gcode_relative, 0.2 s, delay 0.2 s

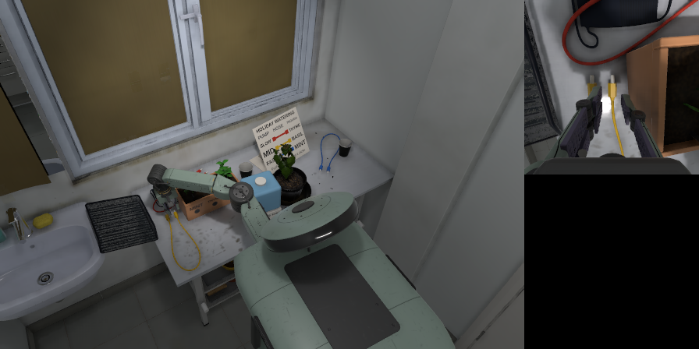R 864 220 68, 11 -12 -99, -2 -99 12, 29. Base. Camera -354 375 1404, 64 -32 -70, -44 -90 0

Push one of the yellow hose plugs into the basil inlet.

G91 G1 X-1.2 Y-1.8 Z-14.8 A0.0 B0.0 C0.0 S26.4
